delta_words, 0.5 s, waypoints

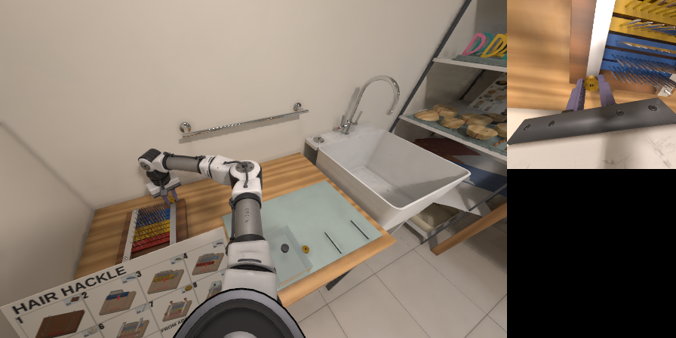R -360 597 469, 0 100 0, -74 -1 -67, 24. Base. Camera 1421, 0 66 75, 100 0 0

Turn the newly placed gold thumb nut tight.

R away 1 cw 62 close 24 B500500500
